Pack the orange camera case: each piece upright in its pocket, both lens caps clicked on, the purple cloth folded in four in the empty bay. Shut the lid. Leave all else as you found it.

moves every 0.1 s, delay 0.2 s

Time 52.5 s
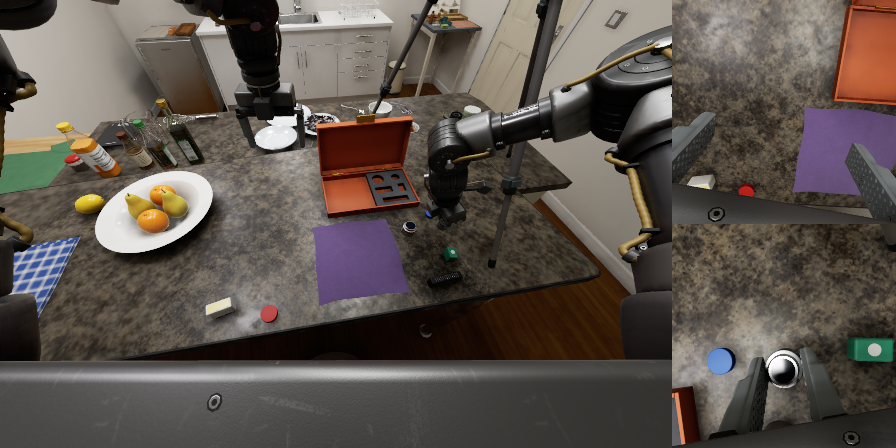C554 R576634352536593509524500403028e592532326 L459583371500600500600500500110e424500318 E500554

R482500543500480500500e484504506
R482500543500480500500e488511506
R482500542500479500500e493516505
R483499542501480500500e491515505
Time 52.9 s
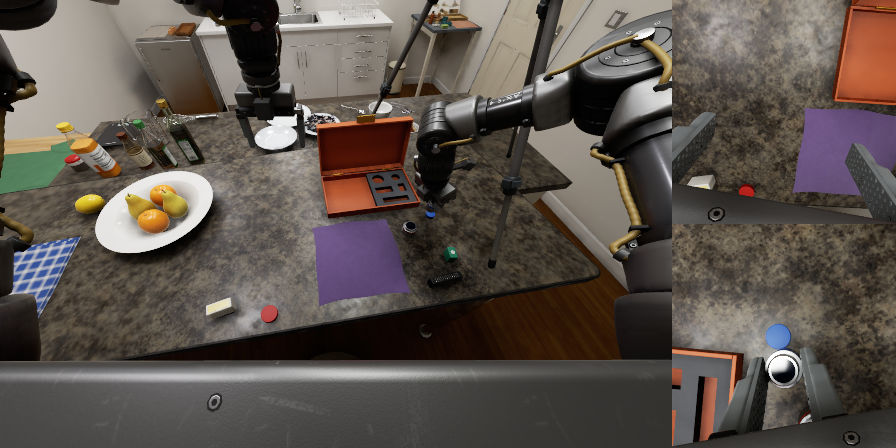C554 R569632368533593517548499412028e586530327 L460583371500600500600500500110e425500318 E500554

R483500541501480500500e490516505
R482500542501480500500e488515505
R482500542501480500500e485513505
R481500542501480500500e484513504
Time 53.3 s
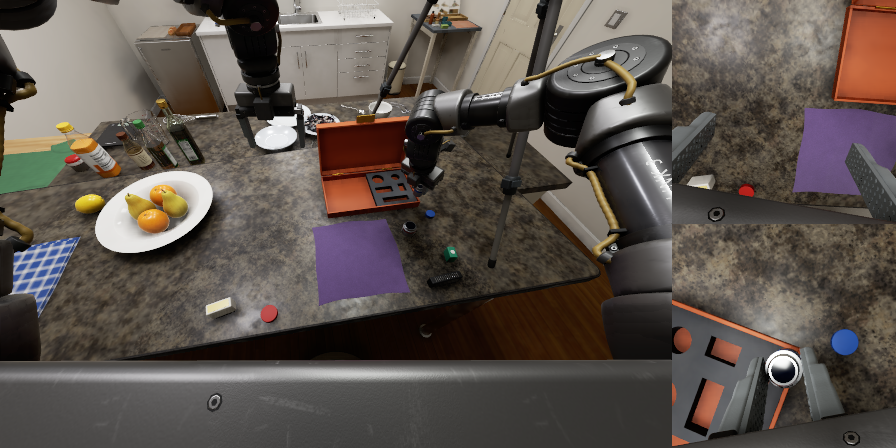C554 R562632384527593526570499428028e581536330 L459583371500600500600500500110e424499318 E500554

R482500541500480500500e481515504
R483501539500480500500
R484502536501482501500
R487505528501486501500
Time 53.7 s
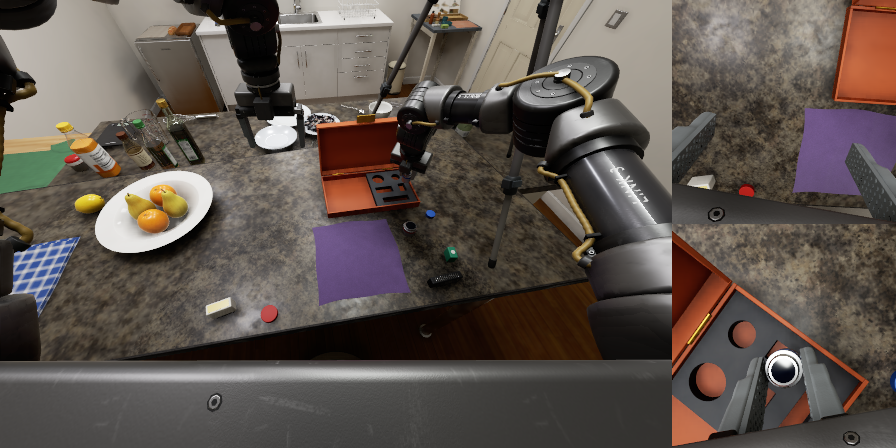C554 R555632400519593532587499450028e574542332 L459583371500600500600500500110e425499318 E500554

R492507519501491500500
R496506509
hold
R500500500500500500500
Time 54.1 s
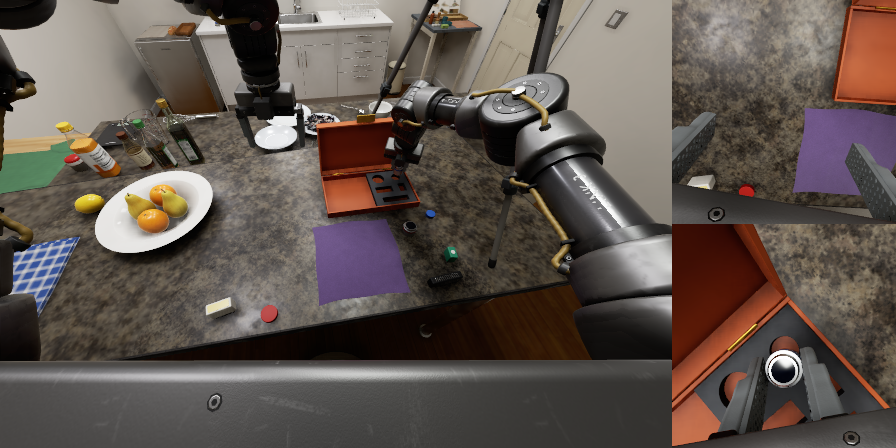C554 R551634411513593535594500466028e565547333 L460583371500600500600500500110e425499318 E500554

hold
hold
hold
R500504502
R501508504
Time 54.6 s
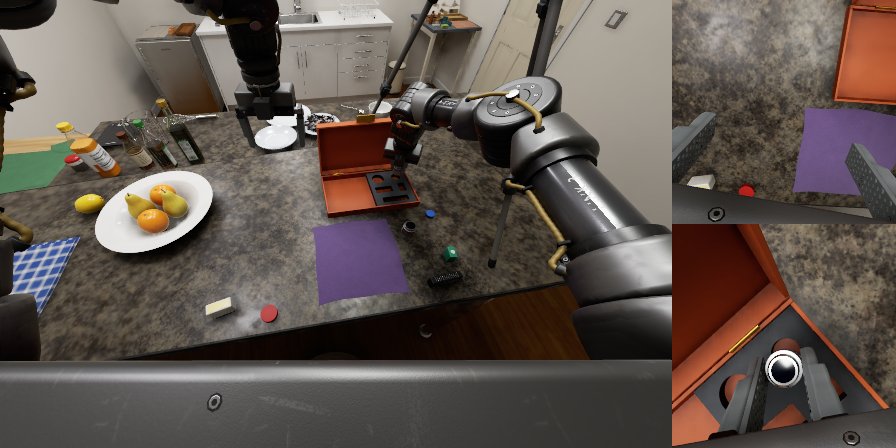C554 R551634411513593535594500466028e564548333 L459583371500600500600500500110e425499318 E500554

R502511504
R502510504
R501508502
R500506501
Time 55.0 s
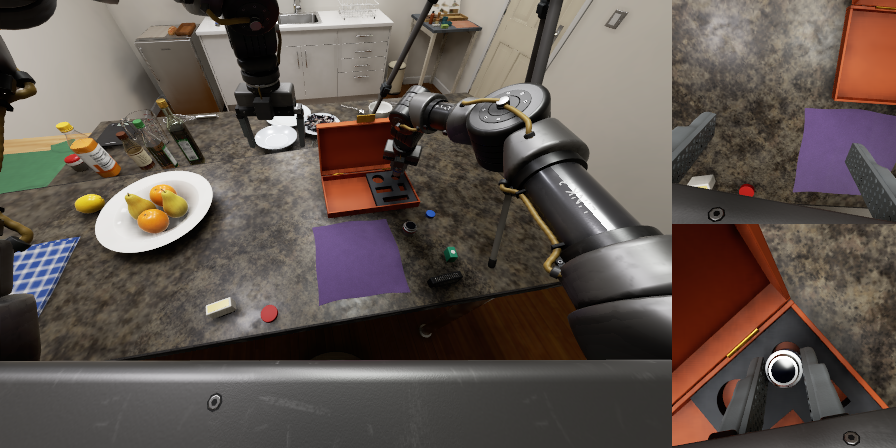C554 R551637412513593535594500466028e562551334 L459583371500600500600500500110e425499318 E500554

R500504500
R500503500
R500503500
R500504500
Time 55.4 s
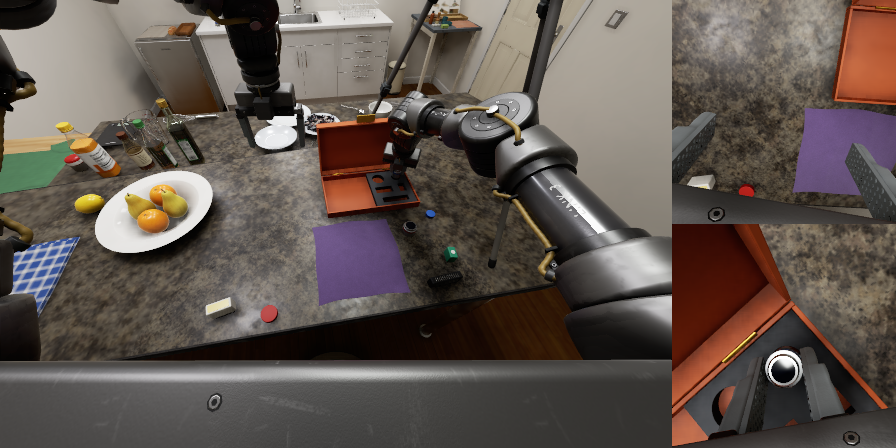C554 R551640413513593535594500466028e561554333 L459583371500600500600500500110e425499318 E500554

R500505500
R500505499
hold
hold
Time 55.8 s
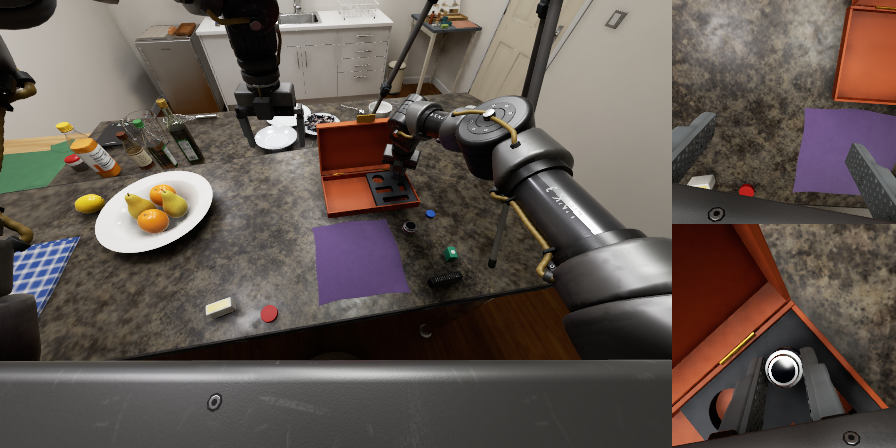C554 R551642413513593535594500466028e560555333 L459583371500600500600500500110e425499318 E500554

hold
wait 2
R500502500
R500504500
R500506500
